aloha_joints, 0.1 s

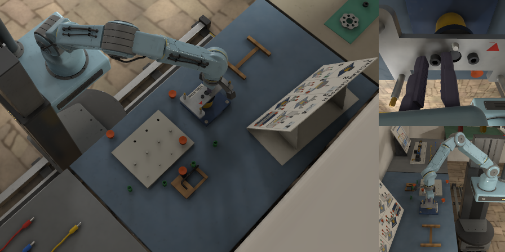R joints 83 48 35 89 -48 64 -157, 336 -500 907, 0 1 -100, -98 -21 0, 18. Torso joints 500. Base. Camera -267 -945 2387, 28 25 -93, 70 -72 2
[1.440, 0.829, 0.614, 1.546, -0.844, 1.113, -2.742, 0.25, 0.500, 0.000, 0.000, 0.000]

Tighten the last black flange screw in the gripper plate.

[1.439, 0.829, 0.613, 1.545, -0.843, 1.113, -2.743, 0.00, 0.500, 0.000, 0.000, 0.000]
